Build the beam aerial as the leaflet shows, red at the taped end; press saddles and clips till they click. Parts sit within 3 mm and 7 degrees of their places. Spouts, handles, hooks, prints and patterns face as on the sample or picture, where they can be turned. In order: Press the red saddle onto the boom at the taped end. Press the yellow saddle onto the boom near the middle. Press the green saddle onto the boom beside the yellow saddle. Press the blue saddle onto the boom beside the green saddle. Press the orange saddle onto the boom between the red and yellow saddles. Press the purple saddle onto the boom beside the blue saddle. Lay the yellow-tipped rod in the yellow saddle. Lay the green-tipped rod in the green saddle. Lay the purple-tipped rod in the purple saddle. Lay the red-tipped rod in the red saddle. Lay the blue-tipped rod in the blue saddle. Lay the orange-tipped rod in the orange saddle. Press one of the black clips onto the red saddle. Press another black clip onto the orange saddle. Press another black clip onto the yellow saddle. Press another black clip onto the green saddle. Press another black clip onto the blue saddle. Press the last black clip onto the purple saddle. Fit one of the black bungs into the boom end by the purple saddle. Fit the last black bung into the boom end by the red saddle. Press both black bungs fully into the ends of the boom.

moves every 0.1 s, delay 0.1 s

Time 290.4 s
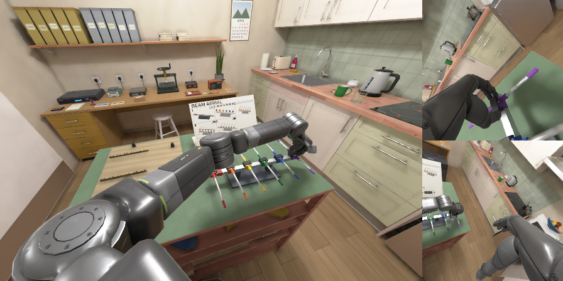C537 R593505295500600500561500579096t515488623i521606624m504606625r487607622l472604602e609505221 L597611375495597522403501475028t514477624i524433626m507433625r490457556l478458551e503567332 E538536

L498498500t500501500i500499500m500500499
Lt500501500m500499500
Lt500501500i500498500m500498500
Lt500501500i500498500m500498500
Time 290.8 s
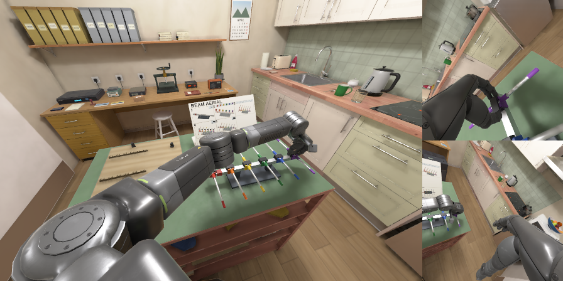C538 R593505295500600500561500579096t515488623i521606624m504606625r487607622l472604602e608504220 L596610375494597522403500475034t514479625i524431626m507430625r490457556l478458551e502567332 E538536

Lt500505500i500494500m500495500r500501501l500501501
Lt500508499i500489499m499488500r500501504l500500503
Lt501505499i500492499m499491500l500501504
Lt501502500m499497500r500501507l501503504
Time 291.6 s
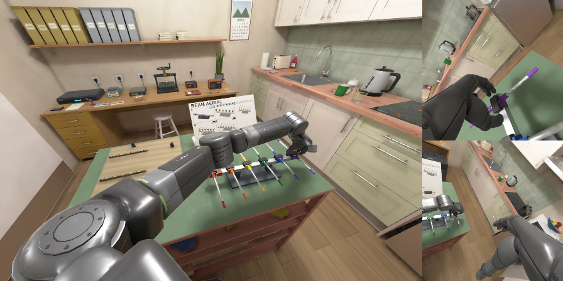C538 R593505295500600500561500579096t515488623i521606624m504606625r487607622l472604602e608504220 L596610375494597522403500475049t515485624i524422625m506421625r490460566l479461559e502567332 E538536

L499484499
L499476499
L499471499
L499472500
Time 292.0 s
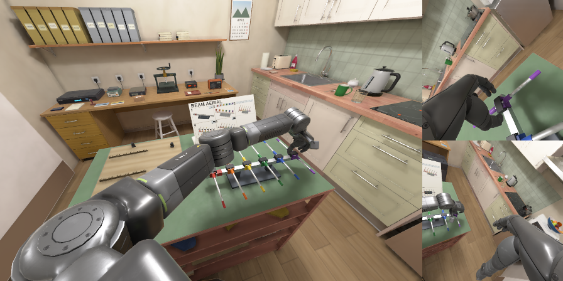C538 R593505295500600500561500579096t515488623i521606624m504606625r487607622l472604602e608504220 L596603375494597522403500475048t515485624i524422625m506421625r490460566l479461559e502563332 E538536

L499478499
L499485499
L499490499
L498494500
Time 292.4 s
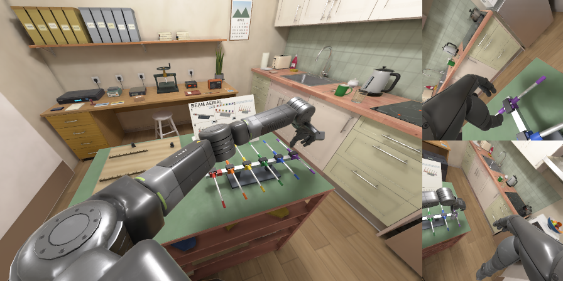C538 R593505295500600500561500579096t515488623i521606624m504606625r487607622l472604602e608504220 L596596375494597522403500475048t515485624i524422625m506421625r490460566l479461559e503560333 E538536

L498496500
hold
hold
hold
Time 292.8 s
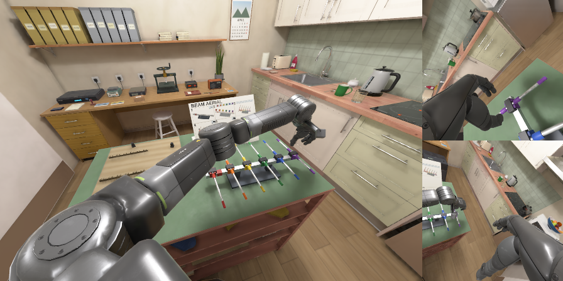C538 R593505295500600500561500579096t515488623i521606624m504606625r487607622l472604602e608504220 L596595375494597522403500475048t515485624i524422625m506421625r490460566l479461559e503560333 E538536

hold
Lt500503501i499495502m500506498
Lt500512502i496486502m499521487
L499499499t500521500i495480500m499532468
Lt500522498i494480497m500524460
Lt500515497i495487497m501512470
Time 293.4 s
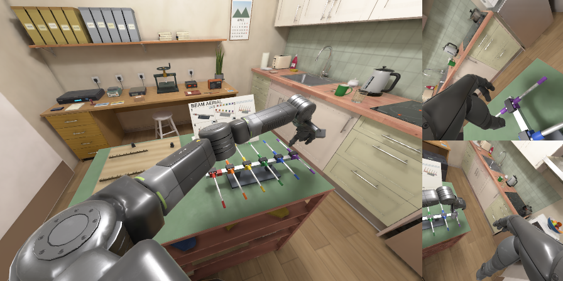C538 R593505295500600500561500579096t515488623i521606624m504606625r487607622l472604602e608504220 L596595375494597522403500475063t515505625i519400626m505453593r490460566l479461559e503560333 E538536

Lm501503482
hold
hold
Lm500500498
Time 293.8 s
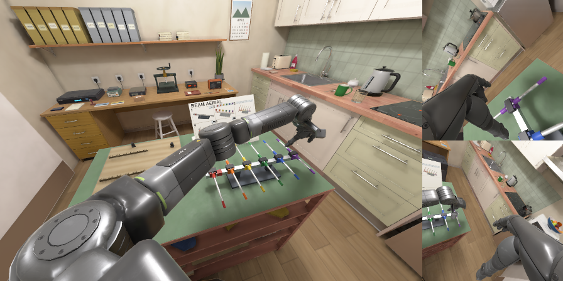C538 R593505295500600500561500579096t515488623i521606624m504606625r487607622l472604602e608504220 L596595375494597522403500475071t515512623i516395624m506456575r490460566l479461559e503560333 E538536

Ri499500500m500491500r500498500
Ri497500500m500470494r500475500l501490505
Ri495500500m501448474r501445484l504460505
Ri495500500m502451454r502442458l507438483
Rm502472458r502464448l506450456
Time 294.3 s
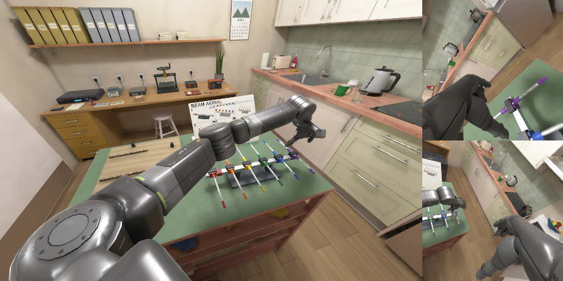C538 R593505295500600500561500579080t515488623i517605624m505560608r488562613l475575609e608504220 L596595375494597522403500475071t515512623i516395624m506456574r490460566l479461559e503560333 E538536

Rr501489464l503478457
Rr501499485l500499478
Rl500500494
Rl501500498
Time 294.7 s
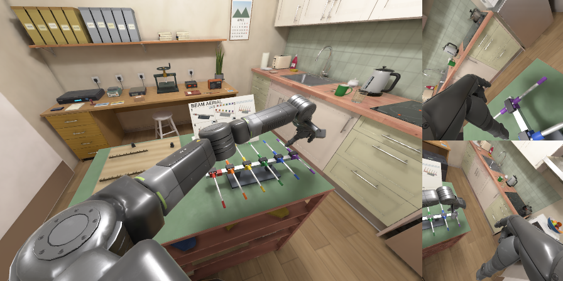C538 R593505295500600500561500579072t515488623i515605624m506544575r490540567l478539563e608504220 L596595375494597522403500475071t515512623i516395624m506456574r490460566l479461559e503560333 E538536

Rr500500499l501500498
hold
Rl500500498
hold
Rl500500499
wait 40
R498501501501502501500t500504501i500491502 L493499500499498502500t500492501i499504501
R497505502502505502500t500509502i500485502e500499497 L486500501498495504500t500486501i499509501
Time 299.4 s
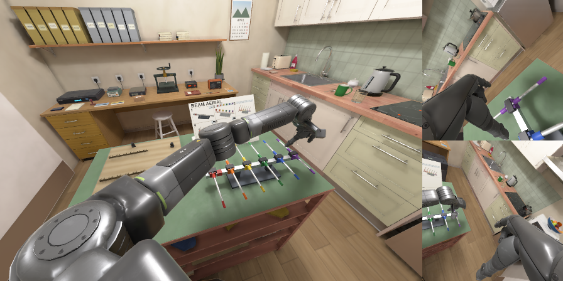C538 R593505295500600500562500579070t515489623i515603624m506544575r490540566l479539560e608504220 L595595375493597521403499474069t515510623i515397625m506456574r490460566l479461559e502560333 E538536

R496509504503510504500t500511501i500484501e500498494 L477500503497492507500t500485501i500512501
R495512505504513506500t500513500i500489500e499495492 L470500505496490510500t500487500i500508499
R494514507505515508500t500510500i500489500e498493491 L460500507495488510500t500487500e484494510
R494517508505516509500t500511500i500488500e497492491 L453501507495486508500t500486500i500506499e472498516
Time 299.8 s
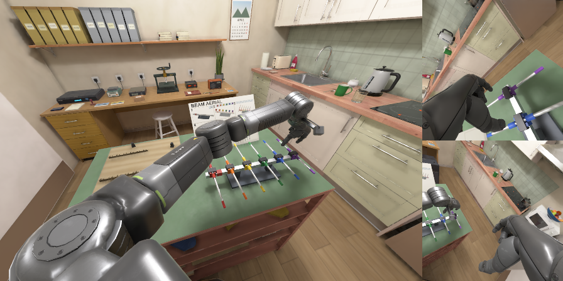C538 R591510297493600506573501568045t515504625i515585626m506544575r490540566l479539560e608503217 L584596376480597515408487462043t515492624i515410625m506456574r490460566l479461559e498558335 E538536

R494517509505517510500t500512500i500489500e498496496 L445502508496485504500t500488500i500511500
R493518509504518510500t500510500i500495500 L441502508497485500500t500490500i500513500
R493518509504518510500t500510500i500496500 L438502509498485498500t500493500i500512500
R493518509503517511500t500501499i500494499l500501499 L438502509498484498500t500499500i500510500
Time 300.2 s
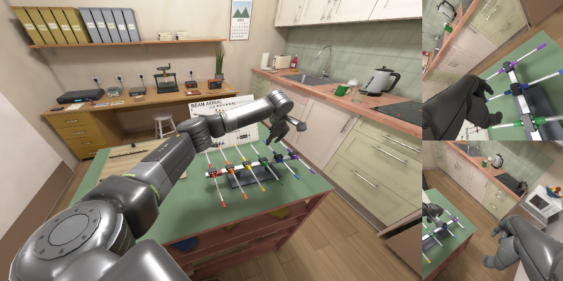C538 R589518301482597515587509549027t515517625i515575626m506544575r490540566l479539560e608502217 L562597379476597506418483445023t515478624i515424625m506456574r490460566l479461559e479561343 E538536

R494518508503517511500t501515497i502480495m500500497r500501498l500501498 L438502508498484498500t500499500i500505500
R495518508502517512500t500502500i500499500m500500499r500501500l500501500 L439502507498485498500t500501500i500501500
R495518507502517512500t500509499i500495499r500500499l500500499 L439502508498485499500t501490498i501509498m500500499r500500499l500500499e447503502
R495518508502516513500t499496501i499510502m500500502r500500501l500500501 L439502508498484499500t500499500i500502500m500500501r500500501l500500501e449500499
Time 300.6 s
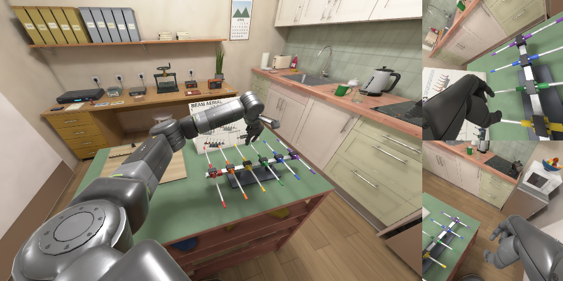C538 R587525305471593524593522528016t515524624i516566624m506544573r490541565l478540559e609505220 L538598382479598499431484429017t515476624i515431625m506456574r490460566l479461559e457564345 E538536

R495519508501516513500 L439502508498484499500t500493499i500507499m500501500r500500499l501500500e450499496
R495518508501516513500r500500501 L439502507498485499500t499503501i499497501m500500501r500500501l501500501e450499493
R495518508500515513500 L439502508499485500500
R495518507500515514500 L439501508499485500500
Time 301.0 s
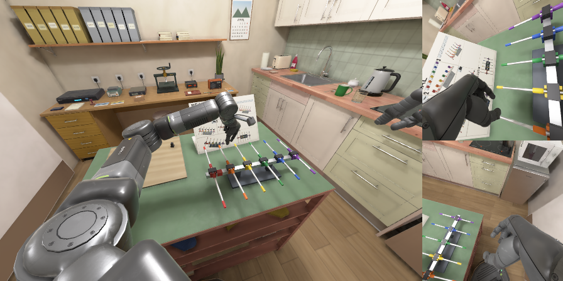C538 R584533310460585533591541506022t515521624i515572625m506544575r490540566l478540560e610508223 L511600385481598492450484415016t515475624i515431625m506456574r490460566l479461560e437564343 E538536

R495519507499515514500 L440501508499484500500
R495518507499514515500 L440501509498484499500
R496519508499514515500 L440502510499485499500
R496518508498513515500 L441501511499485500500
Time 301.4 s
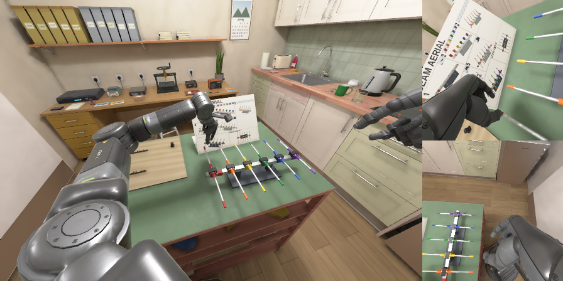C538 R582539313451578540582556490022t515521624i515572625m506544575r490540566l478540560e611512227 L490601389485598487466483407017t515476625i515431626m506456574r490460567l479461560e420562336 E538536

R495519508498513515500 L441502512499485500500
R495519508497513516500 L441501513499484500500
R495519507497513517500e504512506 L440502514499484500500
R495518507497512517500 L441502514499485501500
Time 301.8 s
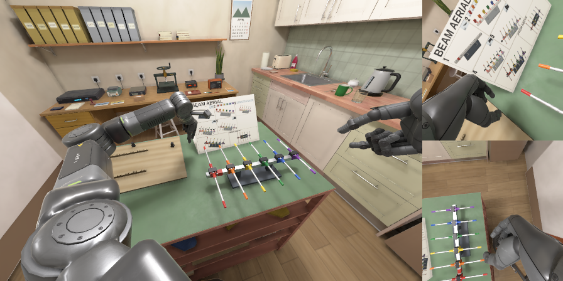C538 R579548318442567547562573472022t515521624i515572625m506544575r490540566l478540560e613518230 L464602395489598482489481402017t515476625i515431626m506456574r490460567l479461560e408558328 E538536

R496519507497511517500 L440501515499485501500
R496519508496511517500e505522509 L441501515499484501500
R495519508496510517500e505524510 L441501516499484500500
R495519508495509517500 L442502515500485501500
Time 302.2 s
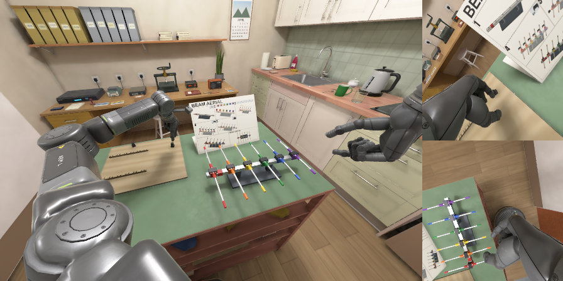C538 R577554321436557552542582462022t515521624i515572625m506544575r490540566l478540560e615525233 L443603400492597479507479402017t515476625i515431626m506456574r490460567l479461560e401555323 E538536

R495519508495509518500 L441502515500485501500
R495519508495509518500 L442502514500485501500
R495519508495508518500 L441501515499484501500
R495519508495508518500 L441501515499484502500
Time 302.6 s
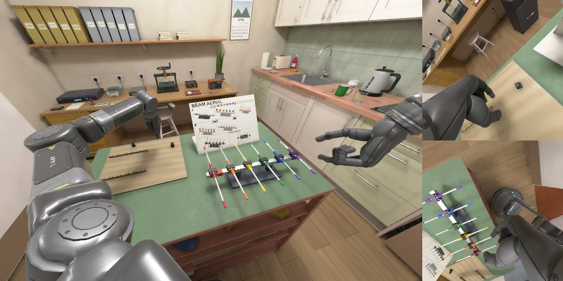C538 R575562325430544556516586452022t515521624i515572625m506544575r490540566l478540560e617535235 L420604406496597476528479406017t515476625i515431626m506456574r490460567l479461560e399554321 E538536

R495519508495507518500 L442502515500485502500
R495519508495507518500 L442502515500485502500
R494519508494506519500 L444504514502485503500
R494519509494505519500 L447507513504486504500
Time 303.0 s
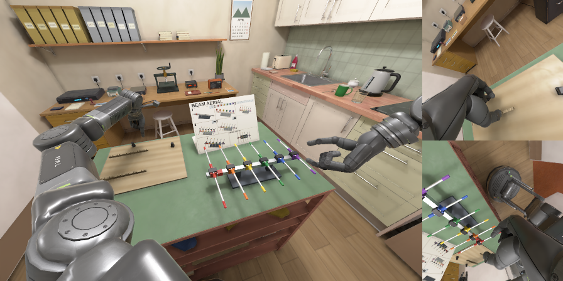C538 R572569329426531560490583445022t515521624i515572625m506544575r490540566l478540560e617544237 L397606412499597475547479415017t515476625i515431626m506456574r490460567l479461560e403556324 E538536

R494520509494504519500 L454512510508489507500
R495519508494504519500 L463515508511491509500
R495519508493503519500 L474517504511493510500
R494519508493503519500 L484516502509495508500
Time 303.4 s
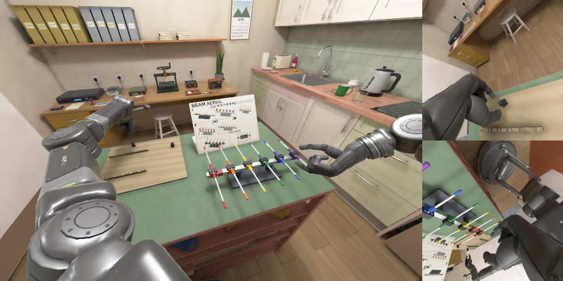C538 R570578334423516562464569437022t515521624i515572625m506544575r490540566l478540560e615555241 L380613416490599487561496421017t515476625i515431626m506456574r490460567l479461560e403557324 E538536

R494519508494502518500 L493515501
R495517507495502517500 L497511500
R496514506496501514500 L500506499
R497510504496501511500 L501502499501500500500
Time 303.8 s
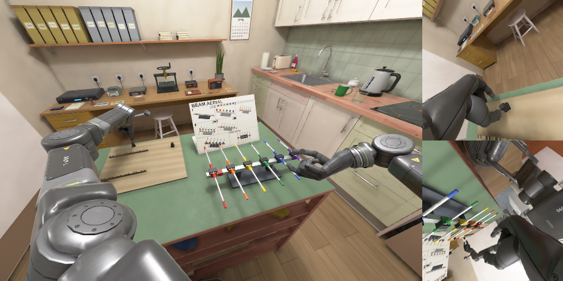C538 R568584337422504563449555434022t515521624i515572625m506544575r490540566l478540560e611565245 L379618417488599490562500421017t515476625i515431626m506456574r490460567l479461560e402558323 E538536

R498506502497500507500
R499504500498500505500 L500499498
R499501500
hold
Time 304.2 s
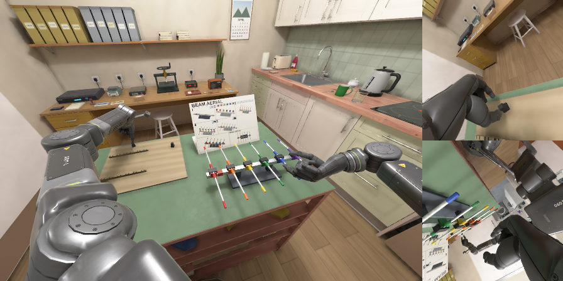C538 R567586338422500563446550433022t515521624i515572625m506544575r490540566l478540560e609568247 L379618417488599491562500422017t515476625i515431626m506456574r490460567l479461560e402558323 E538536

R500499499
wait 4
R500498497 L502498497
hold
hold
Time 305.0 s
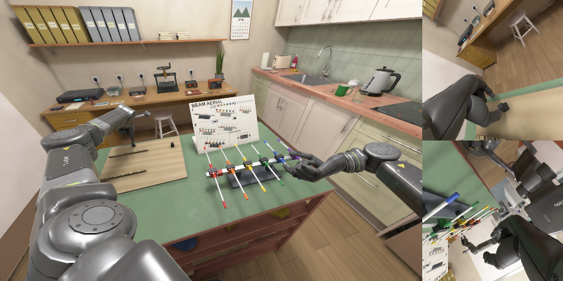C538 R567586337422501563446550433022t515521624i515572625m506544575r490540566l478540560e609568247 L379618417488599490562500421017t515476625i515431626m506456574r490460567l479461560e402558323 E538536

hold
hold
L499506498500499500500t500499500i500502500
L498513497
L497517496
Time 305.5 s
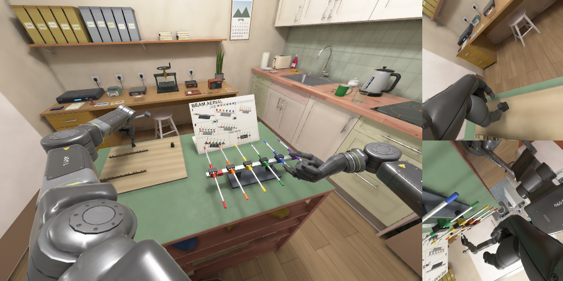C538 R567586337422501563446550433022t515521624i515572625m506544575r490540566l478540560e609568247 L378621416488599490563500422016t515475625i515432626m506456574r490460567l479461560e402559323 E538536

L498514497
L500509497
R501498498 Lt500497500i500503500
L500500498t500494500i500506500
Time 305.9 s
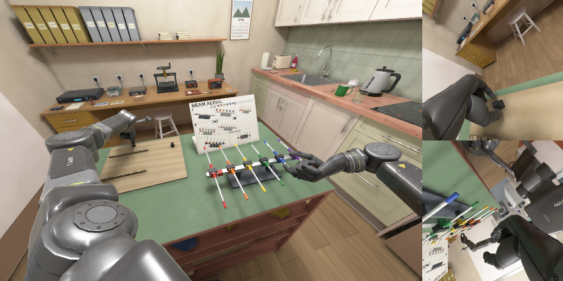C538 R567585337422501563446550433022t515521624i515572625m506544575r490540566l478540560e609568247 L378625416488599490563500422013t515473625i515434626m506456574r490460567l479461560e403560323 E538536

hold
Lt500495500i500506500
Lt500495500i500506500
Lt500495500i501506500
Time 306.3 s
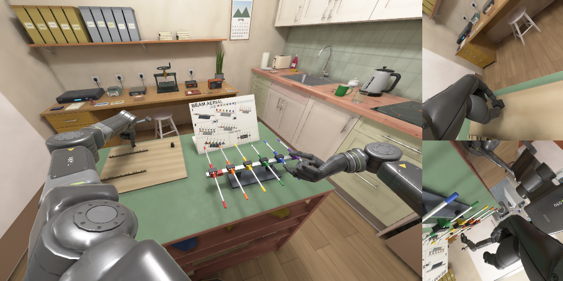C538 R567585337422501563446550433022t515521624i515572625m506544575r490540566l478540560e609568247 L378625416488599490563500422004t515467625i515440626m506456574r490460567l479461560e403560323 E538536

Lt500499499i500503499
Lt501494498i501507498m500500499r500500499l500500499
Lt501489496i502511496m500500497r500500497l500500498
Lt501486495i502513495l501500497
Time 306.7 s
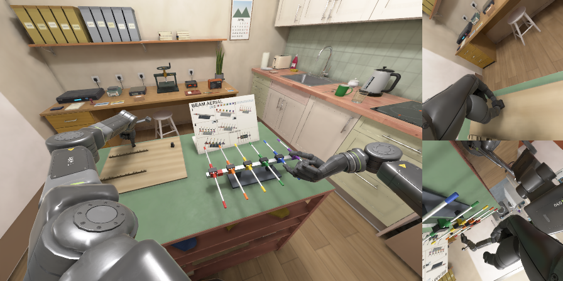C538 R567585337422501563446550433022t515521624i515572625m506544575r490540566l478540560e609568247 L378625416488599490563500422003t515467624i516442626m506456573r490460565l479461559e403560323 E538536

Lt501487496m500500497r500500497
Lt501486496m500500497r500500497l501499497
R498499500500501500500 L500494498t502487496m500500497r500500497
R494499502499504500500 L500486498m500500497r500500497l500500498
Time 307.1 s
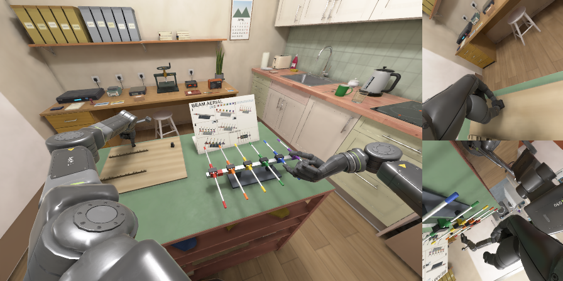C538 R567585337423501563446550433022t515521624i515572625m506544575r490540566l478540560e609568247 L378625416488599490563500422002t515466624i516442625m506456569r490460561l479460555e403560323 E538536

R487499504499508499500 L501474498499500500500m500500497r500500497l500500498
R481499506499513499500 L503462498497501499500
R476499509499516499500 L509453496494503497500m500500497r500499497l500499498
R473499510500518500500 L516449494491505495500
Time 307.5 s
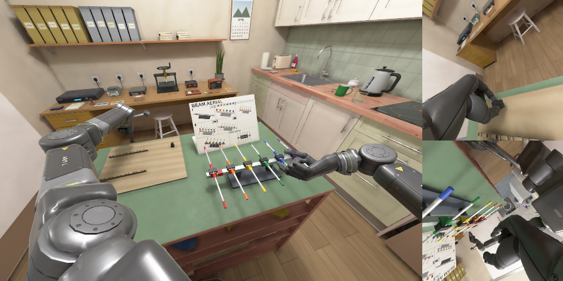C538 R560586341433503574436550441022t515521624i515572625m506543575r490540566l478540560e612569243 L379612415489599486561496421002t515466624i516442625m506456566r490460558l479460553e402557323 E538536

R475498509501516500500 L527453491489506493500m500500497
R479499507502514501500 L539460487488506492500r500499499l500499499
R486499505502510501500 L548472484487507492500
R490500503501506501500 L553481482487507492500
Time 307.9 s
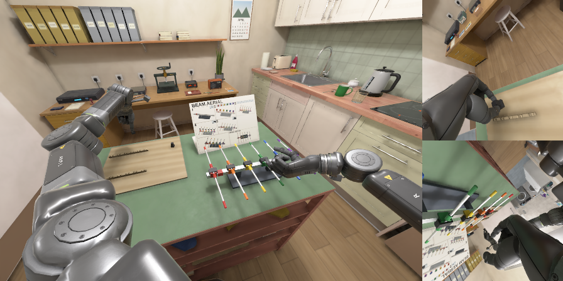C538 R552585345450501586425550456022t515521624i515572625m506544575r490540566l478540560e614570240 L396596410498595470552475418002t515466624i516442625m506456563r490458557l478459551e405555326 E538536

R495499502501503501500 L555490481488506491500m500499499r499499499
R497499500 L556494481488506491500
R499499499500501500500 L555496480488506491500
L556496480488506491500
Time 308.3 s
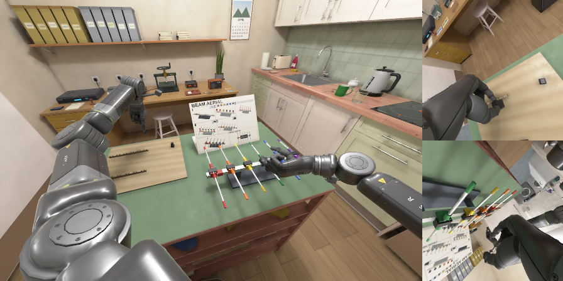C538 R551585346451500587424550458022t515521624i515572625m506544575r490540566l478540560e614570240 L418593402506589455541457420003t515466624i516442625m507455563r490458556l478459551e409557329 E538536

L556497480488505490500e514502510
L557497481488505490500
L556497481489505490500
L556497480489505490500
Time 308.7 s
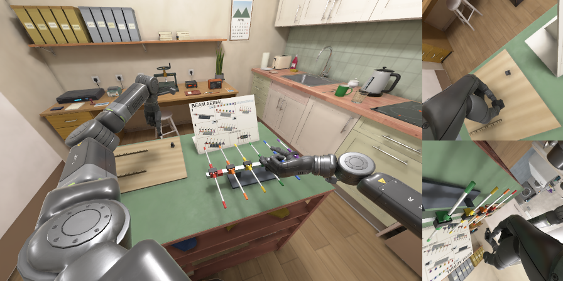C538 R551586346452500587424550458022t515521624i515572625m506544575r490540566l478540560e614570240 L437592396513581443530442424003t515466624i516442625m507455563r490458556l478459551e414558333 E538536

L555497480489505489500
L556496480489505488500
L556496480489504488500e518501510
L555496481489504489500e517495509
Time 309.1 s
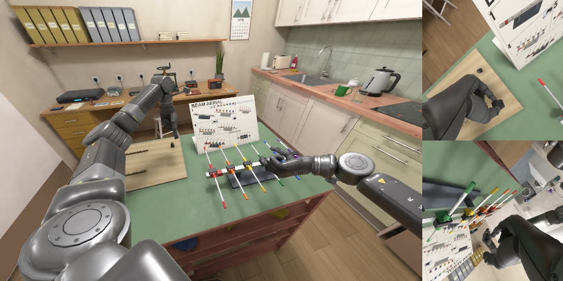C538 R551586346452500587424550458022t515521624i515572625m506544575r490540566l478540560e614570240 L460591388520569430515428433003t515466624i516442625m507455563r490458556l478459551e421560337 E538536

L555496481490503489500e518498509
L556496480490503488500e519500509
L556497480490503488500e520503508
L555497480490503488500e522505508
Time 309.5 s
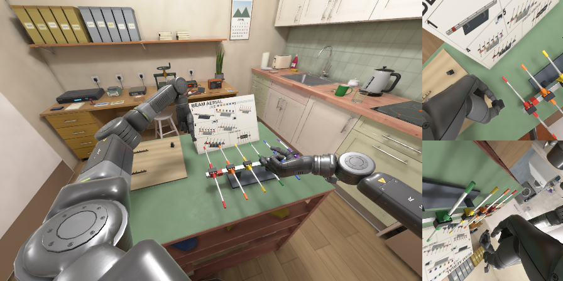C538 R551585346452500587424550458022t515521624i515572625m506544575r490540566l478540560e613570240 L482589381526555421500418443003t515466624i516442625m507455563r490458556l478459551e428560340 E538536

L556497480490503488500
L556497480490502488500
L556497480490502487500
L554497480490502487500
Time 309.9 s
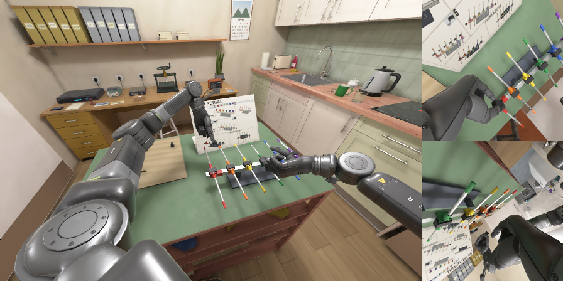C538 R551586346452500587424550458022t515521624i515572625m506544575r490540566l478540560e613570240 L504588373530539413484412455003t515466624i516442625m507455563r490458556l478459551e438564343 E538536

L555497479490501487500
L556497479491501488500
L554497480491500488500
L552497481491500488500e528511500
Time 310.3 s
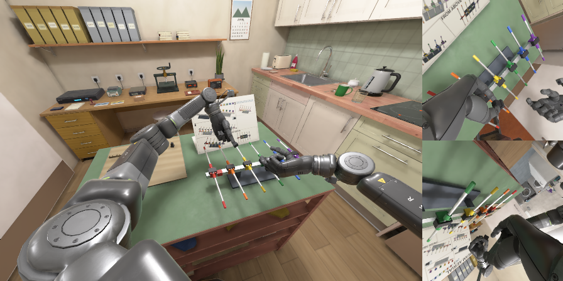C538 R550586346452500587424550458022t515521624i515572625m506544575r490540566l478540560e613570240 L526587366534522409468411467003t515466624i516442625m507455563r490458556l478459551e450570344 E538536

L545498483492500490500
L535497486494500492500
L524498490496500494500
L516499493498500496500
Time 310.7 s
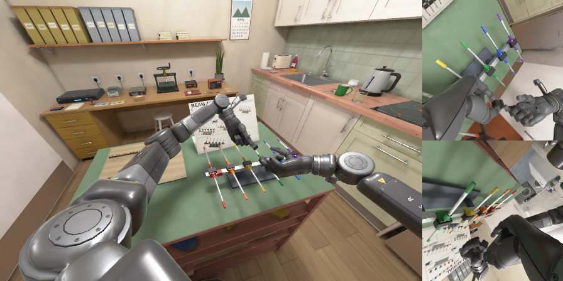C538 R550586346452500587424550458022t515521624i515572625m506544575r490540566l478540560e613570240 L541586360535509407457413475003t515466624i516442625m507455563r490458556l478459551e458573343 E538536

L510499495499500498500
hold
L502498498500499499500
hold
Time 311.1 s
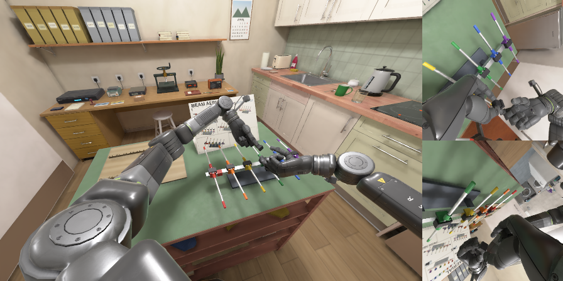C538 R550585346451500587424550458022t515521624i515572625m506544575r490540566l478540560e613570240 L543586360536508407456414476003t515466624i516442625m507455563r490458556l478459551e459574343 E538536

hold
hold
B500499502
B501496509
B503490520
